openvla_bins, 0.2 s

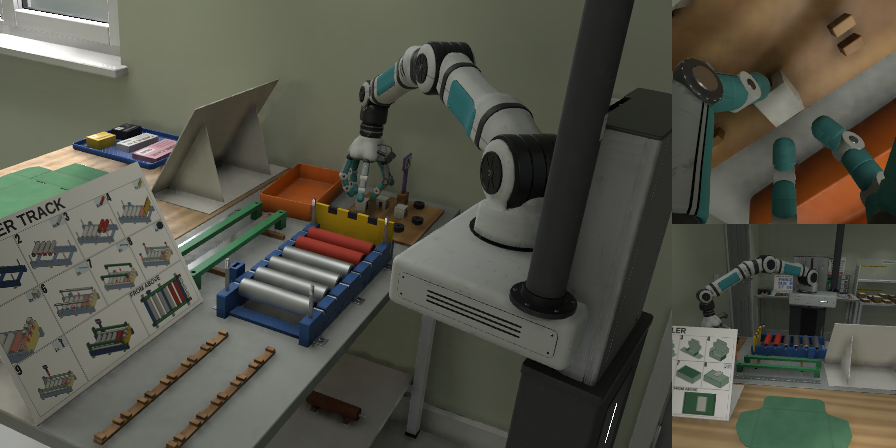R 69 -83 1854, -13 95 30, -91 -23 35, 42, tips 0 -29 147, 113 -37 129, 17 23 147, -17 24 147, -113 -37 129. Base. Camera 756, 7 -90 -42

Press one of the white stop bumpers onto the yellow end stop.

127 136 132 128 128 128 68 128 128 128 128 128 128 128 128 128 128 128 128 128 128 128 128 128 128
